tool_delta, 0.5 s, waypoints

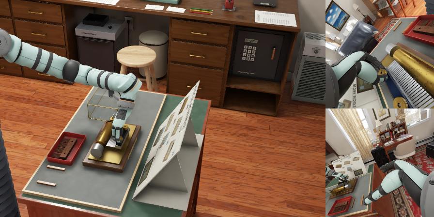R -532 815 825, 50 41 76, 80 10 -59, 81, tips 13 -10 103, 18 89 104, 3 90 105. L -131 995 1192, 0 100 0, 27 0 96, 15, tips 13 -25 104, 18 -52 105, 3 -54 105. Base. Camera 1894, 2 58 81, 100 -4 0

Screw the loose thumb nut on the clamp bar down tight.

R500501500500500500500 L499499499501501574485t499490497i499507498m500505498 B500500500
